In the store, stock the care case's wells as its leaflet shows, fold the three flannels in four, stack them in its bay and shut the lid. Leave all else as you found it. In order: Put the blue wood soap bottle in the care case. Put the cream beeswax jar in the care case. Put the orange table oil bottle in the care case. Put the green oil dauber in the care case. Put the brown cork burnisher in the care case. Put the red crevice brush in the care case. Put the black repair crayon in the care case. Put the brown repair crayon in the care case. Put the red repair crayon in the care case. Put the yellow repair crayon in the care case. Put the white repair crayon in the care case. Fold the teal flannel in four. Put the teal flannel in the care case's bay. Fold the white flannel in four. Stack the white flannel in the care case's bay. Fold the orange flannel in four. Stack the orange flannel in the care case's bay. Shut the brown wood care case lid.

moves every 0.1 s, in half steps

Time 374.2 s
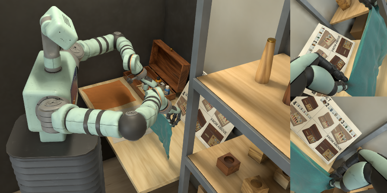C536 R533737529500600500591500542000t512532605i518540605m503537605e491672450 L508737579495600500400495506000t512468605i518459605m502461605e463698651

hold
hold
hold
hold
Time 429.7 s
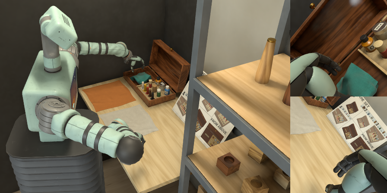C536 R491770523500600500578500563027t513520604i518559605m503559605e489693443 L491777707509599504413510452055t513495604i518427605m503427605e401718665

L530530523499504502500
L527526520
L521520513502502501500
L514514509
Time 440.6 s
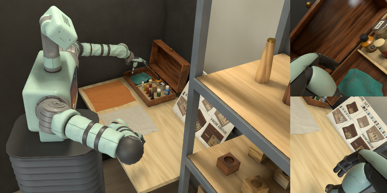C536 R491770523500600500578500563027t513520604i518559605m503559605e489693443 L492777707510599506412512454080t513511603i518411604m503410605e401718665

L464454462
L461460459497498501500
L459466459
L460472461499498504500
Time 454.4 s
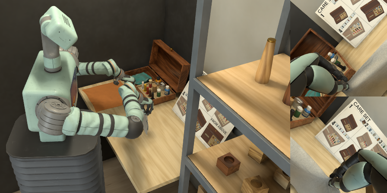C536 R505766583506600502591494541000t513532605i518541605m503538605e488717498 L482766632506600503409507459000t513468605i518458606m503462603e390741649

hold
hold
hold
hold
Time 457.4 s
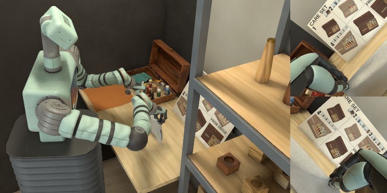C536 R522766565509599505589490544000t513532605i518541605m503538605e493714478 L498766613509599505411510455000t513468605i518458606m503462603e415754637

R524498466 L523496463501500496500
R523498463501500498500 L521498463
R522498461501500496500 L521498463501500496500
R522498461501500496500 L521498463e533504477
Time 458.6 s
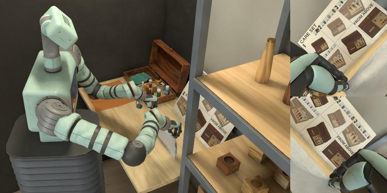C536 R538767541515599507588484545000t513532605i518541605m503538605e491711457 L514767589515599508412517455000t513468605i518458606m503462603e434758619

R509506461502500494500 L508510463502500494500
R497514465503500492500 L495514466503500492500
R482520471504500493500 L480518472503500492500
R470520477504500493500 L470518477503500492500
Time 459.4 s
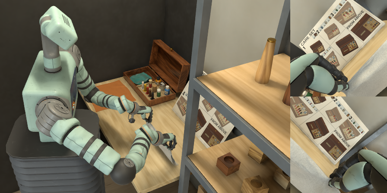C536 R531775529525596513586472543000t513531605i518541605m503538605e482720444 L506775578525596513415528456000t513468605i518458606m503462603e428761616

R463520483503500492500e474526478 L465520484503500492500
R466520482503500492500 L465522484504500495500
R465522484503500492500 L465522484504500495500
R465524484502500494500 L465522484502500494500e484502505
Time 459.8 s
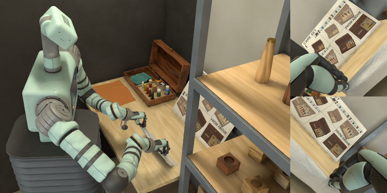C536 R524780525530594515584467543000t513531605i518541605m503538605e475726439 L499781574530594516416533457000t513468605i518457606m503462603e422763616

R467522485504500495500 L467522485502500494500
R467524485504500495500 L469524485502500494500
R467526485502500494500 L469526485501500496500
R469526485501500496500 L467526485503500497500
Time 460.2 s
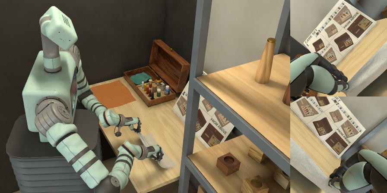C536 R517786522534593517583462542000t513531605i518541605m503538605e468732435 L492786570533593517418537458000t513468605i518457606m503462603e418763616

R469526485501500496500e477516488 L469526485503500497500
R467526485501500496500e477514488 L469524485501500496500
R469524485503500497500e472514488 L467524485
R467520485 L467522485501500498500
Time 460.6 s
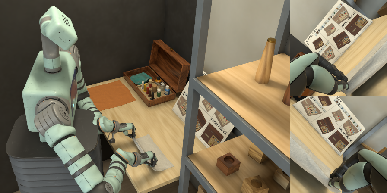C536 R510792519536591518582460541000t513531605i518541605m503538605e463735432 L486792567536592518418540458000t513468605i518457606m503462603e414764614

R465520484 L465520486
R467516485 L468516487
R473512487 L472512488
R480508491 L478508490
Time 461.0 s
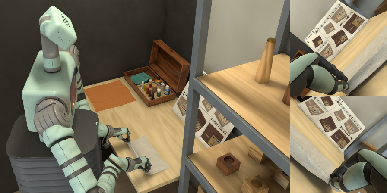C536 R503796515536591519581459541000t513531605i518541605m503538605e457737430 L479797564536591519419541458000t513468605i518457606m503462603e409765612

R484506492 L484506492e499502497
R491502497 Le504500501
hold
L497498501
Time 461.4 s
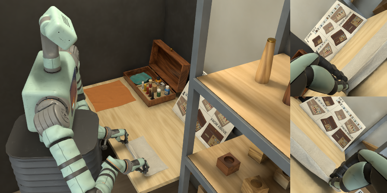C536 R501798514536591519582459541000t513531605i518541605m503538605e455738429 L477798563536591519419541458000t513468605i518457606m503462603e409765612

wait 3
R499496502
L499498504
hold
R497496501
hold
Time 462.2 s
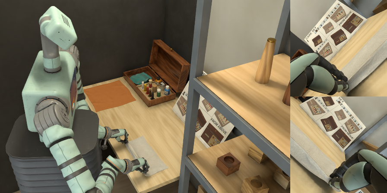C536 R501798514536591519582459541000t513531605i518541605m503538605e455738429 L477798563536591519419541458000t513468605i518457606m503462603e409765612

hold
Rt503526488i498485493m501494496 Lt502474488i498517492m501502499
Rt501510495i500499498m500506499 Lt501491495i499502498m501492501
Rt500492499i500516501m500518501 Lt500511499i500483501m500481502
Rt500485499i500521500m500521500 Lt500518500i500479501m500477502
Rt500481500i499522499m500517500 Lt499522501i500478499m501480501
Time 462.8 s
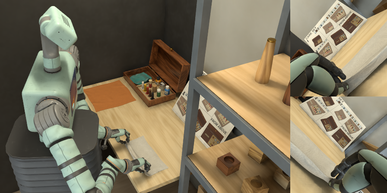C536 R501798514536591519582459541012t513527604i518551606m503552606e455738429 L477798563536591519419541458014t513474604i518446607m503447605e409765612

Rt500488501i500512500m500511500 Lt499513500i500489498m501487500
Rt500495500i500504500 Li500496499m500495500
Lt500501500
Rt500501500
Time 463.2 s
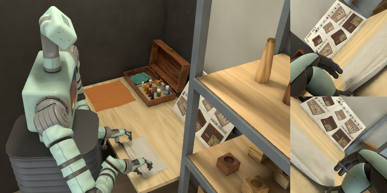C536 R501798514536591519582459541035t513516604i518563605m503563605e455738429 L477798563536591519419541458039t512487605i518435605m503435605e409765613

Li500501500
Lt500499500
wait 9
R492490497497498501500 L492490497499502502500
R487482495496496505500 L487482495496506505500
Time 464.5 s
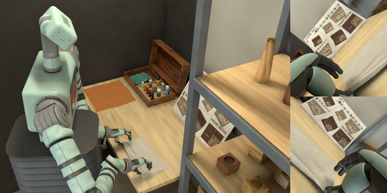C536 R501797514535592518582461543034t513516604i518563605m503563605e455737428 L476797563535592518418539459038t513486605i518435605m503435605e409765613

R485476493495494509500 L485474495494508511500
R487470495492492512500e528462486 L487468495495510515500
R492464499491488514500 L494464498495514515500
R499460504490484516500 L504462501493516515500
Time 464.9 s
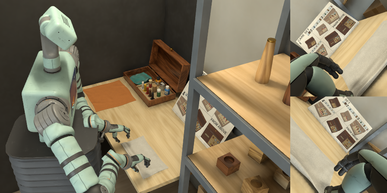C536 R498790513525596515581471551034t513516604i518563605m503563605e460730426 L474790561526596511410528466038t513486605i518435605m503435605e408764615

R502462507491482514500 L508462501493516515500
R500468506492484512500 L508466503495514513500
R499474504492488510500 L504474501497512509500e515498507
R499480502496492507500 L502480501498508506500e513498506
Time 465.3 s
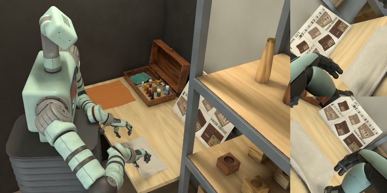C536 R498784514515598511577481561034t513516604i518563605m503563605e468720425 L476784561518598505405519474038t513486605i518435605m503435605e410763617

R499486502 L502488501499504504500
hold
R497498501
hold
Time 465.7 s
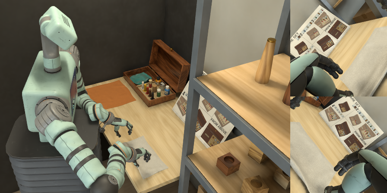C536 R498783514514598511577482561034t513516604i518563605m503563605e469718425 L476783561517598504405517475038t513486605i518435605m503435605e411763617

hold
hold
R497498503498492499500 L502498501500506500500
R495498509496484499500 L508498501501514503500
R494498513494478498500 L512498502501520503500
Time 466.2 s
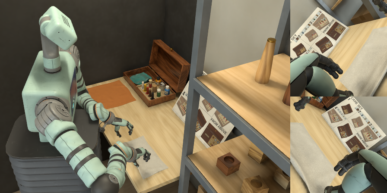C536 R498784515514598511573482566034t513516604i518563605m503563605e470717426 L477784561516599504403517480038t513486605i518435605m503435605e413763619

R493500515494474498500 L516498501499524502500
R493500515492472497500 L516500501501528504500e545476543
R491498514492470497500 L517500499501528504500e548472544
R490498516492468497500 L519498500499528504500
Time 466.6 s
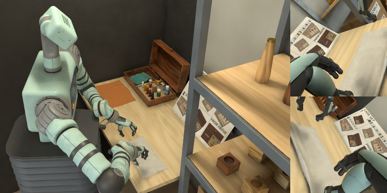C536 R497784518514599508557485581034t513516604i518563605m503563605e475712428 L481784561514599501401514500038t513486605i518435605m503435605e422758628

R490500516492468497500 L519498500501528504500
R490500516492468497500e533468526 L517500499501530504500
R492500516494470498500 L517500499501530504500
R492502518494470498500 L520500498501528504500
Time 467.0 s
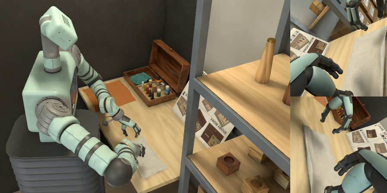C536 R495785521514599507535489593034t513516604i518563605m503563605e481706433 L485785561511599499403511522038t513486605i518435605m503435605e432751636

R492502518492468497500 L519502494499528504500
R490504518493468496500 L518504491499530504500
R492506518495470496500 L518504491501530504500
R491506520495468496500 L517504489501528504500e545464511
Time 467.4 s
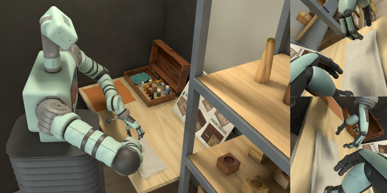C536 R494786525516599506512493599034t513516604i518563605m503563605e487701441 L490786559507600498410508543038t513486605i518435605m503435605e440744641

R491508520495468496500 L518506485501528504500
R491510520495470496500 L518508483501530503500
R491510520496470494500 L517510481501530503500
R492512523496468494500 L518512477503528503500
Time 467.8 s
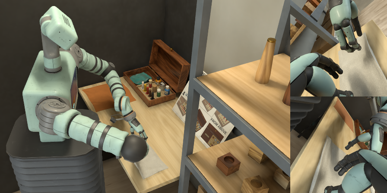C536 R492789530518598506488496599034t513516604i518563605m503563605e492697451 L494788555504600498422505562038t513486605i518435605m503435605e450738641

R492514523496468494500 L517514474503528503500
R490512522496470494500 L517514474501528503500
R490512522496470494500 L518514472501528503500
R493512521496472494500 L515512475501526503500
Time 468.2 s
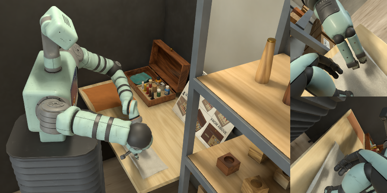C536 R491793535521598508464500593034t513516604i518563605m503563605e496694464 L498792550502600499437502578038t513486605i518435605m503435605e459733636

R494510517498476495500 L512510479501522503500
R493506515497482497500 L510508482501518503500
R495504509497486497500 L507504485502512501500
L503500492500506500500
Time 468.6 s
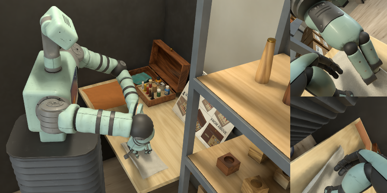C536 R490795539523597509450504587034t513516604i518563605m503563605e497693473 L501795546500600500448500586038t513486605i518435605m503435605e465730632

R497498501500498500500 L498498499500502500500
hold
hold
R498504499502500501500 L498504499
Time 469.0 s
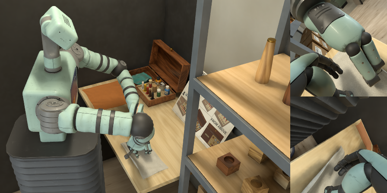C536 R490795539522597509449504586034t513516604i518563605m503563605e497692473 L501795546500600500449500586038t513486605i518435605m503435605e465730632

R499512497504500501500 L499512497
R499518497506500502500 L497520497
R499520497506502502500 L497522497
R499516497506502502500 L497516497
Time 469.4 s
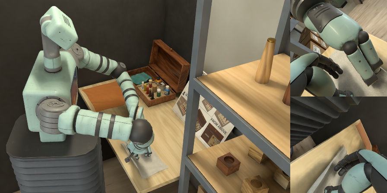C536 R490799539521597512450500587034t513516604i518563605m503563605e496698470 L501799545500600500449500586038t513486605i518435605m503435605e464732630

R496510499 L499510497
L498504499
L498500499500502500500
hold
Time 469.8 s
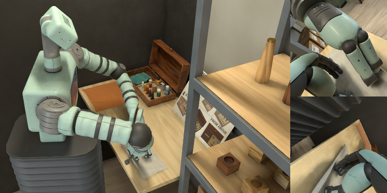C536 R490801539520597513450499587034t513516604i518563605m503563605e496701469 L501801545500600500450500586038t513486605i518435605m503435605e464733630

R498498499
hold
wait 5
R500500500 L499500497
R500502500 L499502497
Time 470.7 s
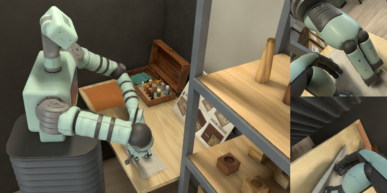C536 R490801539520597513450499587034t513516604i518563605m503563605e496701469 L501801545500600500450500587038t513486605i518435605m503435605e464733629

R498502499 L496502499
R498502499 L496502501
R500502500 L498502499
R500502500 L498504499
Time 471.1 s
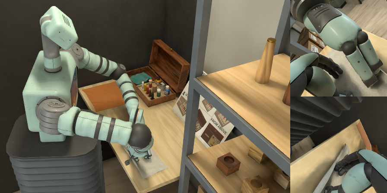C536 R490802539520597514450498587034t513516604i518563605m503563605e496702470 L501802545500600500450500587037t512486604i518436605m503436605e464734629

R500504500500500500500 Lm501500500
hold
Lt501500500
hold
Lm500499500
Ri500501501
Rt500505500i500496501m500494500 Lt501495500i500505500m500504500
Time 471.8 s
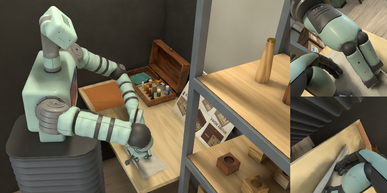C536 R490802539520597514450498587034t512516604i518562605m503563605e496702470 L501802545500600500450500587038t512486604i518436605m504436605e464734629

R500502500i500496500
Ri500494500
Rt500505500i500493500m500494500 Lt500495500i500505500m500504500
Rm500494500 Li500505500m500504500
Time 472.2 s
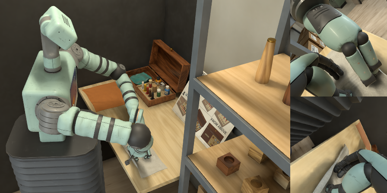C536 R490802539520597514450498587025t512520605i518559606m503557606e496702470 L501802545500600500450500587031t513484605i518440605m504440605e464734629

Rt500505500i500493500m500494500 Lt500495500i500505500m500504500
Rt500504500i500492500m500494500 L500502500t500495500i500505500m500504500
Rt500504500i500497499m500494500 Lt500495500i500505500m500504500
Rt500505500m500494500 Lt500494500i500505500m500504501
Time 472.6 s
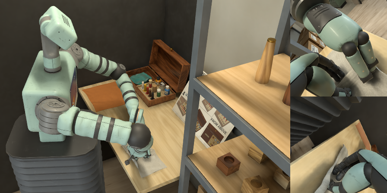C536 R490802539520597514450498587013t513525605i517553606m503549606e496702470 L501802545500600500450500587022t512480605i518445605m504445605e464733629

Rt500505500m500494499 Lt500494500i500506500m500504501
Rt500505500m500494500 L497504501t500494500i500506500m500505500
Rt500506499m500494499 Lt500494500i500506500m500506500
Rt501506499i501500500m500494499 L497502501t500493500i500507500m500505500
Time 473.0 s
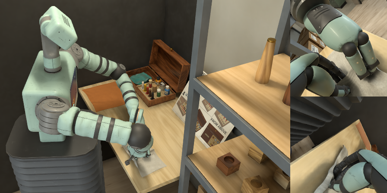C536 R490802539520597514450498587007t512529605i517554605m503544606e496702470 L501802545500600500450500587012t512475605i518451606m504450605e464733629

Rt501506500m500494499 Lt500493500i500507500m500505500
R501504498t501503500i500501500m500498499 Lt501493500i500508499m500506500
Rt502511496i500494498m501494497 Lt500492499i500509498m500506500
Rt504522491i499486496m502490495 Lt500496499m500506500
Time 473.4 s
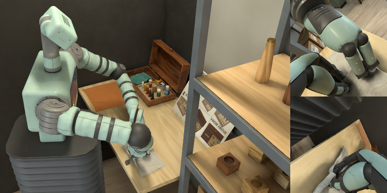C536 R490802539520597514450498587004t511531605i518554605m503543607e496702470 L501802545500600500450500587003t512472606i518456606m504456606e464733629

Rt505528486i499482493m502487493 Li500504499m500507499
R499502497i499484494 Lt501487497i499507498m500503498
L497502501t502476492i498513494m500505496
Lt504467486i497519491m500507495
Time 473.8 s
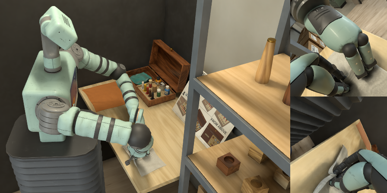C536 R490802539520597514450498587000t512533604i517548604m502543606e496702470 L501802545500600500450500587001t513472606i520457606m504458605e464733629

R498504499 Lt504466484i495521489m501509494
Li494520490m501509495
Li496521489
hold
R499502497
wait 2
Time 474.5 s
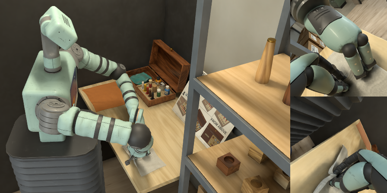C536 R490802539520597514450498587000t512533604i516548604m502543606e496702470 L500802545500600500450500587000t512471606i518457606m502459605e464733629

R500504500
hold
R499502497 L500504500
hold
L499502502
R499504497
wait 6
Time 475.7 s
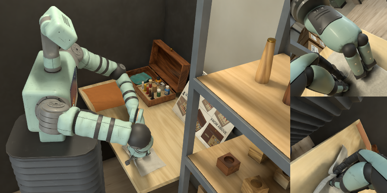C536 R490802539520597514450498587000t512533604i516548604m502543606e496702470 L501802545500600500450500587000t512471606i518457606m502459605e464733629

R498498499 L500496500
R498488499 L500488500
R499478497 L498476499
R499470497 L498468499500498500500
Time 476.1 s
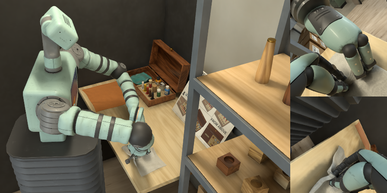C536 R490799539520597514450498587000t512533604i517548604m502543607e496700470 L501799545500600500450500586000t512470606i518457606m502459605e465732630

R496466499 L497466501
R496466499 L497468501
R498474499499498502500 L498474499
R498484499 L498482499
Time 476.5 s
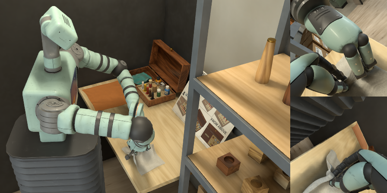C536 R490793539520597513449498586000t512533604i517547604m502543607e497693469 L501793545500600500449500586000t512470606i518457606m502459605e466730632

R498492499500500500500
L500496500
hold
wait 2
R498488499 L497488501
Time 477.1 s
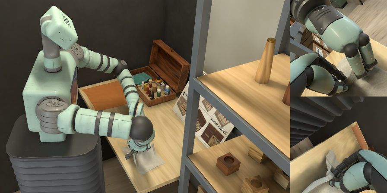C536 R490793539520597514449498586000t512533604i517547604m502543607e497693469 L501792545500600500449500586000t512470606i518457606m502459605e466729632

R498476499 L497476501
R496468501 L497468501
R496462501 L497462501
R496458501 L497460503
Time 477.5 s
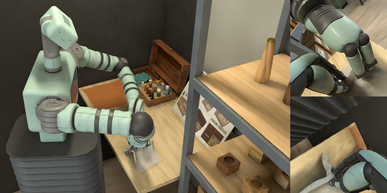C536 R490787539520597513449498586000t512533604i517547604m502543607e497687469 L501786545500600500449500586000t512470606i518457606m502459605e467726633

R495458502 L496458505
R493458508 L493458508501502498500
R492458512 L491458514
R489460515 L490460518500500500500
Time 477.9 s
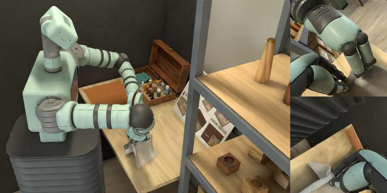C536 R489778541520597514449498586000t512533604i517547604m502543607e497679470 L499778547501600500450500587000t512470606i518457606m502459605e468721637

R487462519 L488464521
R486468523 L485468525
R485472526 L484472528
R481478531 L483480532
